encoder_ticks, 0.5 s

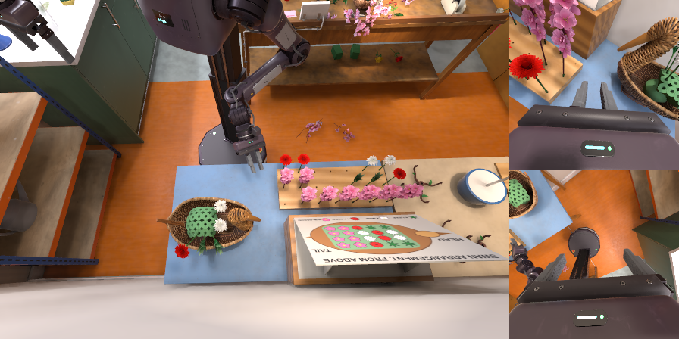R joints -17 146 48 112 -79 54 151, 401 -192 536, 0 0 -100, 0 -100 0, 110. L joints -36 22 -23 120 67 -35 27, 342 353 129, 59 57 -58, 77 -61 18, 24. Torso joints 921. Base. Camera 659 493 960, -34 -16 -92, -39 92 -2
1849,3713,2596,3322,1151,2659,3767,110,1638,2300,1788,3416,2810,1655,2356,24,921,0,0,2048

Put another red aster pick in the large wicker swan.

1848,3714,2595,3320,1152,2658,3767,110,1497,2345,1829,3413,2851,1686,2401,24,921,0,0,2048
